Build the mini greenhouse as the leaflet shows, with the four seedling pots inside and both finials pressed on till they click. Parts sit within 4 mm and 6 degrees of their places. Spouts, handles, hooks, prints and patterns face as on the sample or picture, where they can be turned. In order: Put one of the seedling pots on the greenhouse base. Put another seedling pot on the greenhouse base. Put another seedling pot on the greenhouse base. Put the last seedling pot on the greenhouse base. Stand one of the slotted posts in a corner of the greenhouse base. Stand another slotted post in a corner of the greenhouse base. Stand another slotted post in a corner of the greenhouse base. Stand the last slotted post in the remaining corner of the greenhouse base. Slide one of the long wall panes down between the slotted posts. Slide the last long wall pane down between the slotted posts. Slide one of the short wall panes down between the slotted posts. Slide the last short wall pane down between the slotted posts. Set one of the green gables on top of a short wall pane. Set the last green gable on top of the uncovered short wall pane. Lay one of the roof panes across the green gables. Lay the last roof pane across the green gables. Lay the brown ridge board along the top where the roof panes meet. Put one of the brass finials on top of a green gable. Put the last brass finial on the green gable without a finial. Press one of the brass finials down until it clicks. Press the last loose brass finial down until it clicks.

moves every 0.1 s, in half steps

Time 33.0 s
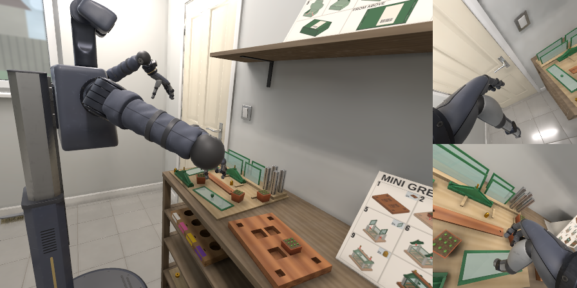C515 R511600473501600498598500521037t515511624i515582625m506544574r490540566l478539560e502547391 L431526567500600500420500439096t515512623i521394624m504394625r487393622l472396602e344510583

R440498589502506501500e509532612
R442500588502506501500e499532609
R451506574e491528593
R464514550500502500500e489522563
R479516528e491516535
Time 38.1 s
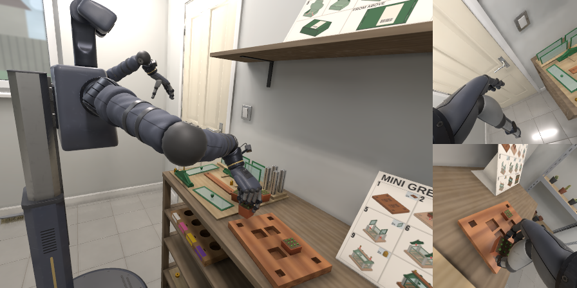C515 R540600412500600501569501427024t514520624i515572625m506545563r490542556l478542551e489534360 L431526567500600500420500439096t515512623i521394624m504394625r487393622l472396602e344510583

R553494403500532500500
R551496402500532500500
R550498404498532499500
R547508411498528499500
R540518422500524500500
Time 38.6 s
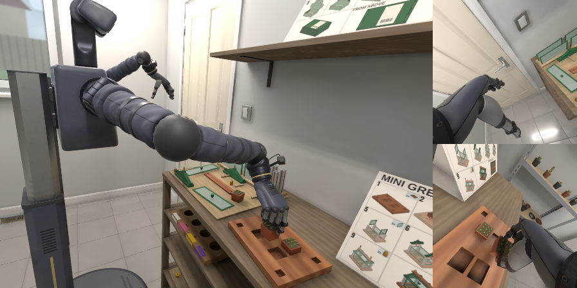C515 R554601386500600501545501411024t514520624i515572625m506545563r490542556l478542551e486530356 L431526567500600500420500439096t515512623i521394624m504394625r487393622l472396602e344510583

R528528449500518500500
R513532475
R503522493498502499500
hold
hold
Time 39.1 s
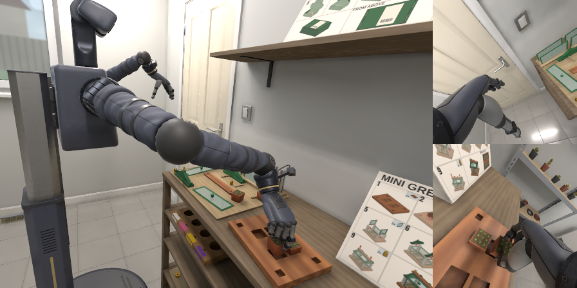C515 R557606381500600500539500408024t514520624i515572625m506545563r490542556l478542551e487532357 L431526567500600500420500439096t515512623i521394624m504394625r487393622l472396602e344510583

hold
R500500500
R503504499
R504508500
R504508500
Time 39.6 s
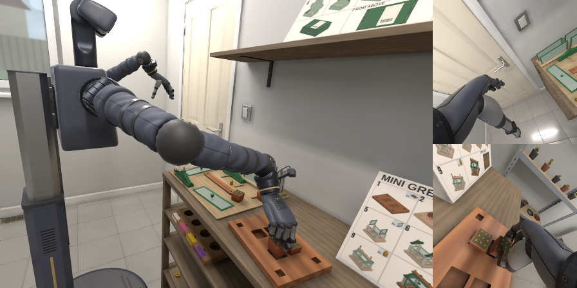C515 R558607381500600500540500408024t514520624i515572625m506545563r490542556l478542551e487532357 L431526567500600500420500439096t515512623i521394624m504394625r487393622l472396602e344510583

R504508502
R502508501
R500510500
R500510500e505498504
R500510500
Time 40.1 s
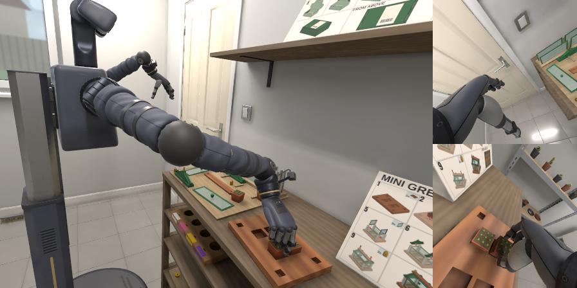C515 R558610381500600500540500408024t514520624i515572625m506545563r490542556l478542551e488533358 L431526567500600500420500439096t515512623i521394624m504394625r487393622l472396602e344510583

R501508503500502500500
R499508502497502501500
R500508500
R500510500497500501500
R499510502
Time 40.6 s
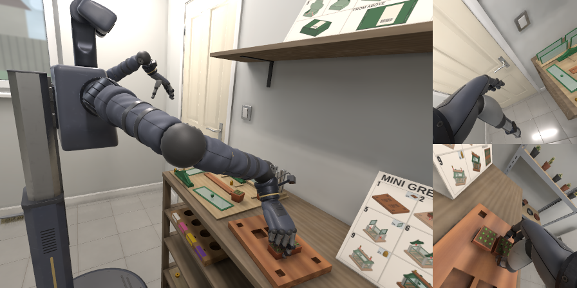C515 R558612381499600498539499408024t514520624i515572625m506545563r490542556l478542551e489535360 L431526567500600500420500439096t515512623i521394624m504394625r487393622l472396602e344510583

R499508502
hold
R500506500
hold
hold
R500500500
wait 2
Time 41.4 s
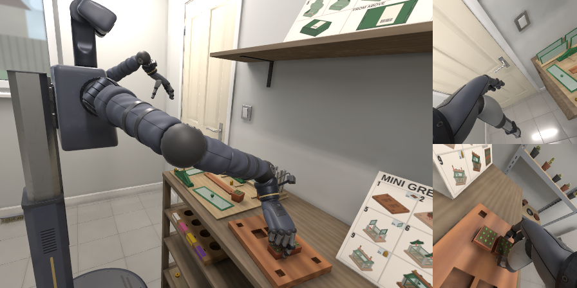C515 R558613381499600498539499408023t514520624i515573625m506545563r490542556l478542551e489535360 L431526567500600500420500439096t515512623i521394624m504394625r487393622l472396602e344510583

hold
R500500500
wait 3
Rt501510499i502489498r500501500
Rt500503500i500497500r500501500
Rt500499500i500501500r500499500
Rt500498500i500502500r500499500
Rt500497500i500503500
Rt500496500i500505500m500500501
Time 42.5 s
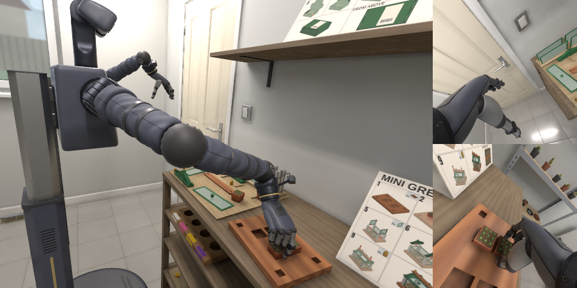C515 R558613381499600498539499408027t514518624i515575625m506545563r490542556l478542551e489535360 L431526567500600500420500439096t515512623i521394624m504394625r487393622l472396602e344510583

Rt501493500i500508500m500499505r500498503l500499501
Rt501495500i500506500m500500506r500499506l501498505
Rm500500506l500498504
Rm500500506r500500503l501498504
R500496500m500499505r500500502l501498503
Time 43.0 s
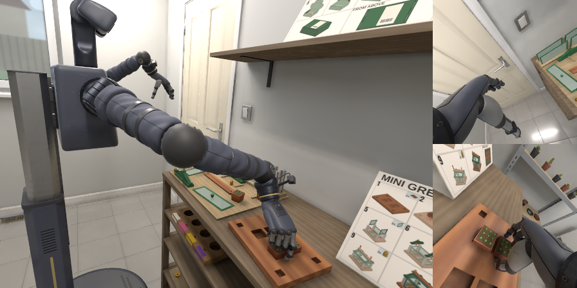C515 R558613381499600498539499408037t515512624i515582626m506544570r490540562l478539555e489535360 L431526567500600500420500439096t515512623i521394624m504394625r487393622l472396602e344510583

R499482502r500500502
R500466509m500500502r500500502l500500502
R503458532r500500502
R504458559502498501500r500500502
R507472587502496501500l500500501
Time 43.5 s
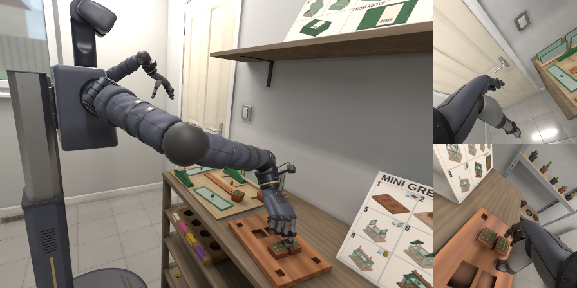C515 R559604388499600499539499408037t515511624i515582626m506544574r490540565l479538558e490534361 L431526567500600500420500439096t515512623i521394624m504394625r487393622l472396602e344510583

R511484602500496500500
R512492609500496500500l500501501
R509494610500496500500
R509496610501496498500
R510496608501496498500e531518582
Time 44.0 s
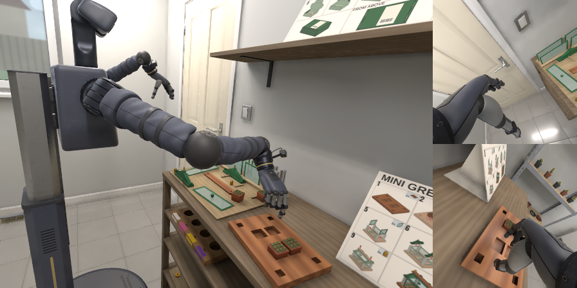C515 R561602415499600499543499410037t515511624i515582626m506544574r490540566l478539559e499543380 L431526567500600500420500439096t515512623i521394624m504394625r487393622l472396602e344510583

R508494607500496500500e527512585
R509494610500496500500e523510590
R509496610501496498500
R510496608501496498500
R508498603500496500500
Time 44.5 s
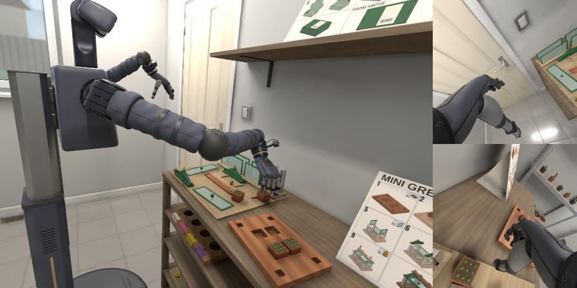C515 R564600448500600499546500411037t515511624i515582626m506544574r490540566l478539559e505545406 L431526567500600500420500439096t515512623i521394624m504394625r487393622l472396602e344510583

R508500594503496499500
R506508569503496499500
R503514541
R502510519
R500504504
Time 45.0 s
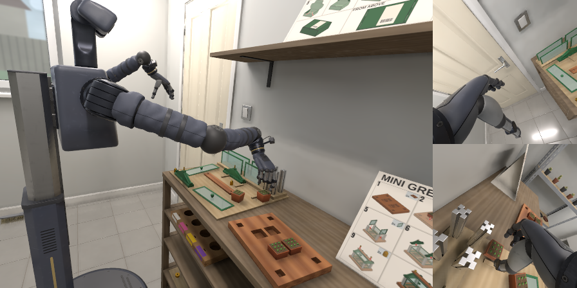C515 R565602464500600500548500413037t515511624i515582626m506544574r490540566l478539559e504546422 L431526567500600500420500439096t515512623i521394624m504394625r487393622l472396602e344510583

hold
hold
R500510500
R502524501
R502534501500498500500
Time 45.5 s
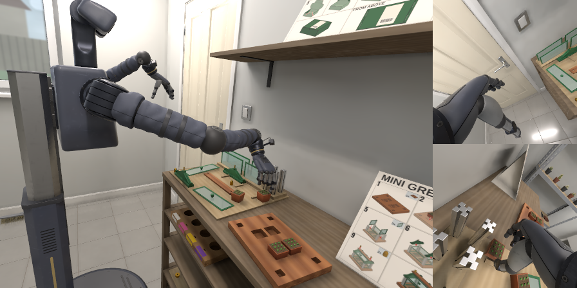C515 R566604464500600500548500412037t515511624i515582626m506544574r490540566l478539559e504547423 L431526567500600500420500439096t515512623i521394624m504394625r487393622l472396602e344510583

R502538501
R500534500
R501524498
R500512500
hold
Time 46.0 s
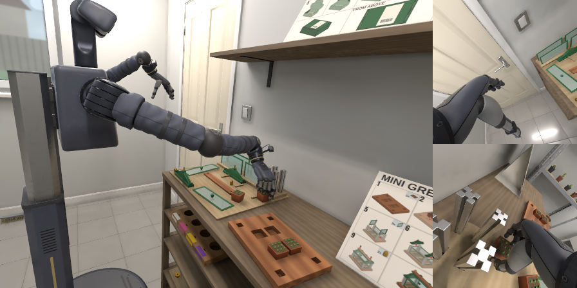C515 R566612464500600500549500413037t515511624i515582626m506544574r490540566l478539559e503550425 L431526567500600500420500439096t515512623i521394624m504394625r487393622l472396602e344510583

hold
hold
Rt500505500i500495500
hold
Rt500505500i500495500
Rt500504500i500495500
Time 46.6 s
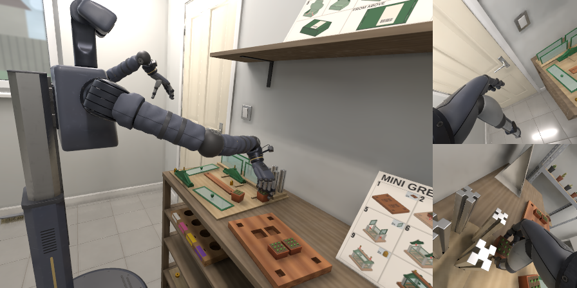C515 R566612464500600500549500413029t515516624i515577626m506544574r490540566l478539559e503550425 L431526567500600500420500439096t515512623i521394624m504394625r487393622l472396602e344510583

Rt500504500i500494500
Ri500494500
Rt500504500i500494500
Rt500503500i501496499
Rt500508499i501491498m500500498r500500498l501500499
Rt501514498i502487497m500500497r500500497l501500497
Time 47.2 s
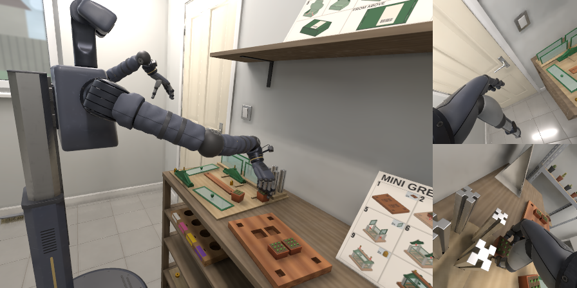C515 R566612464500600500549500413025t515518625i515573626m506544574r490540566l478539559e503550425 L431526567500600500420500439096t515512623i521394624m504394625r487393622l472396602e344510583

Rt501515497i501487497
Rt501516497i501486497m500500497r500500497
Rm500500497r500500497l500500498
Ri502485497m500500497l500500498
Rm500500497r500500497l500501498
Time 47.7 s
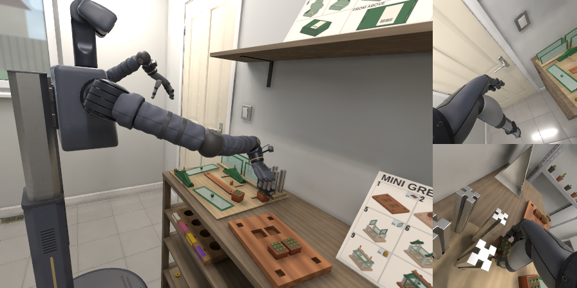C515 R566612464500600500549500413023t515520624i514572625m506544569r490540561l479540555e503550425 L431526567500600500420500439096t515512623i521394624m504394625r487393622l472396602e344510583

R499490497
R498472495m500500497r500501497l500501498e507484485
R497460477e513480466
R496458450500502500500m500500497l500501498
R495470425500504500500m500500497r499501498l500501498
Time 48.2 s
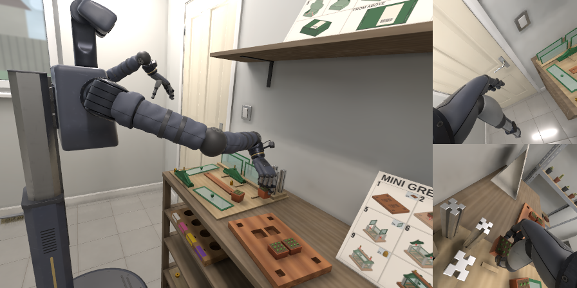C515 R565605459500600500549500413023t515520624i515572625m506544565r491541558l479541552e505547417 L431527567500600500420500439096t515512623i521394624m504394625r487393622l472396602e344510583

R492484406500506500500
R492494397500506500500
R491498395500506500500m500501499r500502499
R491498395499506502500
R491498395499506502500e482480415
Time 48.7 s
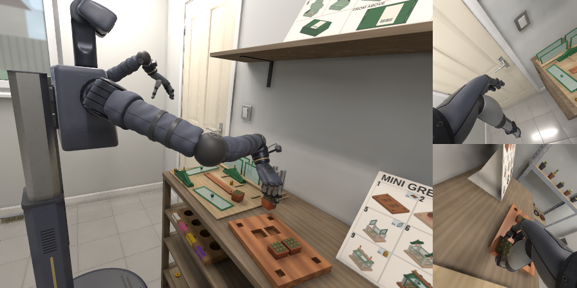C515 R563603431500600500544500410024t515520624i515572625m506545562r490543556l478542551e502546391 L431526567500600500420500439096t515512623i521394624m504394625r487393622l472396602e344510583

R491500399500506500500e479476420
R491502404500506500500
R494506421
R496514446499504502500
R497514472
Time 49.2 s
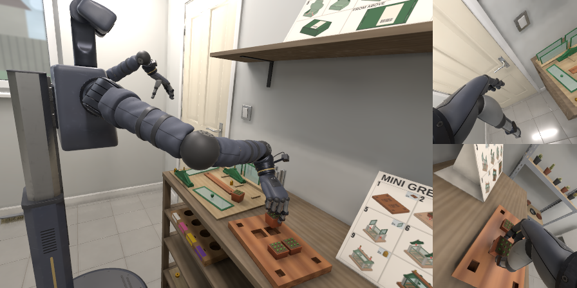C515 R561605408500600500540500408024t515520624i515572625m506545562r490543555l478542551e497541374 L431526567500600500420500439096t515512623i521394624m504394625r487393622l472396602e344510583

R500506491
R500502500
hold
hold
R498502499
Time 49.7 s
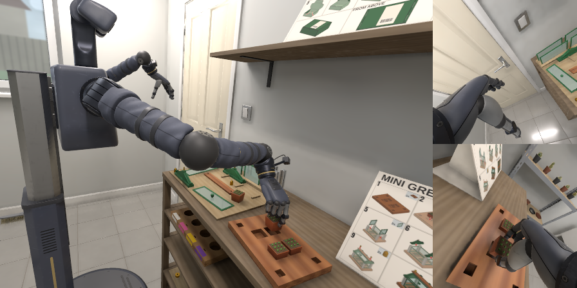C515 R561606407500600500539500408024t515520624i515572625m506545562r490543555l478542551e496541373 L431526567500600500420500439096t515512623i521394624m504394625r487393622l472396602e344510583

R498506499
R498508499
R497508501
R497510501
R500510500
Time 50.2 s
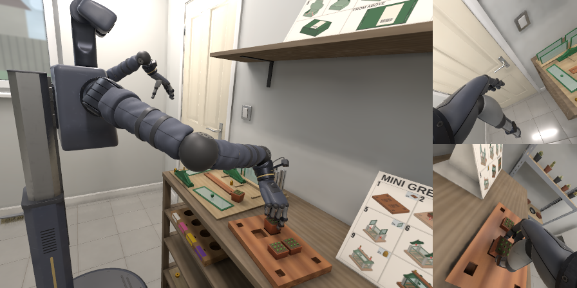C515 R561609407500600500539500408024t515520624i515572625m506545562r490543555l478542551e496542374 L431526567500600500420500439096t515512623i521394624m504394625r487393622l472396602e344510583

R500508500
R500508500
R500510500
R500510500500498500500
R500510500501498503500
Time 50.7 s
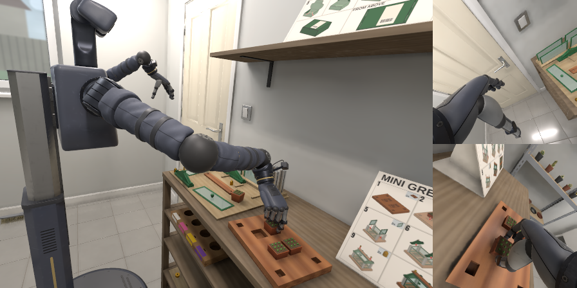C515 R561611407500600500540500408024t515520624i515572625m506545562r490543555l478542551e496543374 L431526567500600500420500439096t515512623i521394624m504394625r487393622l472396602e344510583

R501510498
R500508500
R500508500
R500506500
R500506500
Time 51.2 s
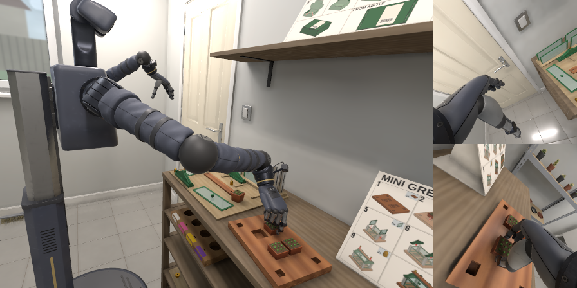C515 R561613407499600500540501408024t515520624i515572625m506545562r490543555l478542551e496544375 L431526567500600500420500439096t515512623i521394624m504394625r487393622l472396602e344510583

hold
hold
R501500498
hold
R502502501
hold
R500500500
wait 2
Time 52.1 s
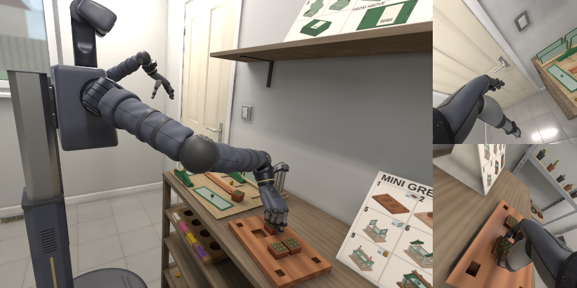C515 R561613407498600500540501408024t515520624i515572625m506545562r490543555l478542551e496544375 L431526567500600500420500439096t515512623i521394624m504394625r487393622l472396602e344510583

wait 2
Rt501507499i501493499
Rt499500500i500499500
Rt500498500i500501500
Rt500497500i500503500
Rt500497500i500504500
Rt500493500i500509500m500499503r500499502l500499501
Rt500495500i500507500m500499506r500496503l501497503
Rm500500507r500499505l501498505
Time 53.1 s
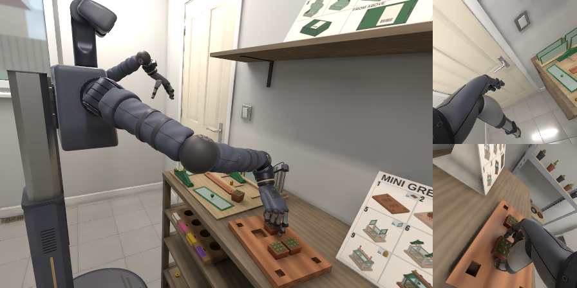C515 R561613407498600500540501408036t514512624i515582626m506544566r490541558l478540553e496544375 L431526567500600500420500439096t515512623i521394624m504394625r487393622l472396602e344510583

Rm500500506r500499504l500499503
Rm500500506r500500507l500500502
R500490500l500500502
R499474502m500500503
R491460516500496500500
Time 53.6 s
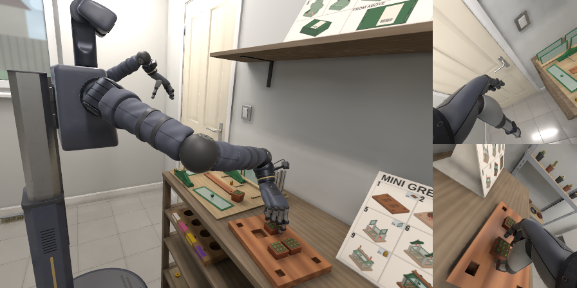C515 R561609407499600500540501408037t514511624i515582625m506544574r490540565l478539557e496543374 L431526567500600500420500439096t515512623i521394624m504394625r487393622l472396602e344510583

R481456537500488500500r500500501l500500502
R471462564498482499500
R461474586498476499500
R456486596500474500500l501500501
R455492598501472498500l501500501e513510534
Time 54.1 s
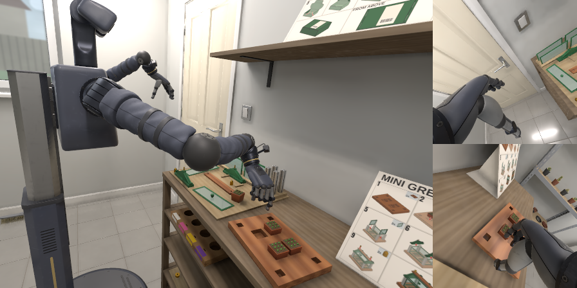C515 R551601428499600500558500419037t514511624i515582625m506544574r490540566l479539559e498543378 L431526567500600500420500439096t515512623i521394624m504394625r487393622l472396602e344510583

R455494598501472498500e515510540
R453492599502472501500
R455494598502474501500
R458496593500474500500
R465504576500478500500
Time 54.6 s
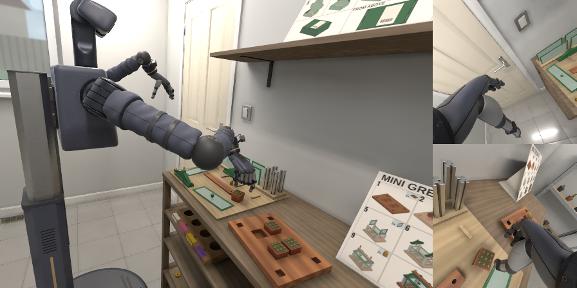C515 R539600455500600500577500436037t515511624i515582625m506544574r490540566l479539559e501548391 L431526567500600500420500439096t515512623i521394624m504394625r487393622l472396602e344510583

R476512553501486498500
R487514529501492498500
hold
hold
hold
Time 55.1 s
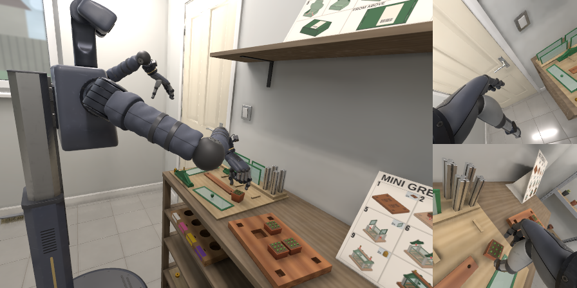C515 R537602460501600500580499440037t515511624i515582625m506544574r490540566l479539559e502550396 L431526567500600500420500439096t515512623i521394624m504394625r487393622l472396602e344510583

hold
R500512500501500503500
R500524500e499502502
R501534503e499504506
R501538503
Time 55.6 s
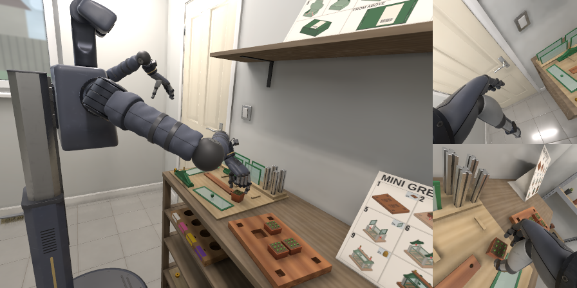C515 R537608460500600501580500440037t515511624i515582625m506544574r490540566l479539559e502551396 L431526567500600500420500439096t515512623i521394624m504394625r487393622l472396602e344510583

R500534500499500502500
R500524500
R500512500
R500504500
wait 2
Rt500504500i500496500
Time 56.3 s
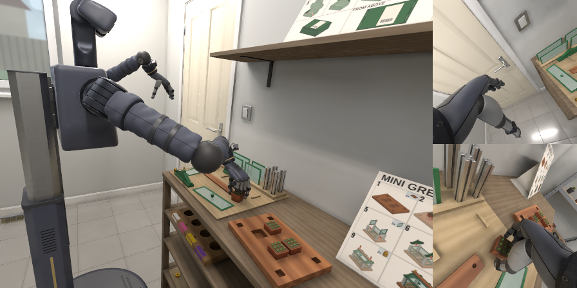C515 R537612460499600500580501440037t515511624i515582625m506544574r490540566l479539559e501553397 L431526567500600500420500439096t515512623i521394624m504394625r487393622l472396602e344510583

Rt500505500i500495500
Ri500495500
Rt500504500i500495500
Rt500504500i500495500
Ri500494500
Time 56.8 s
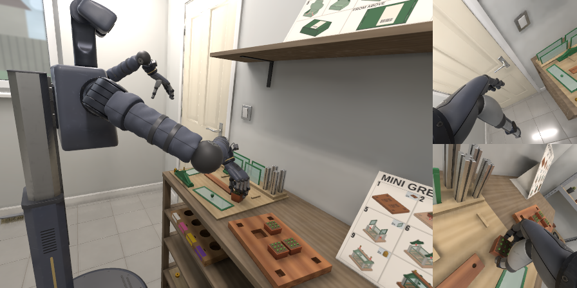C515 R537612460499600500580501440026t515518624i515574626m506544574r490540566l479539559e501553397 L431526567500600500420500439096t515512623i521394624m504394625r487393622l472396602e344510583

Rt500504500i500494500
Rt500501500i500497500
Rt501507499i501493499m500500499r500500498l500500499
Rt501513498i502488497m500500497r500500497l500500497
Rt501515497i502486496
Rt501516497i502485496m500500497r500500497
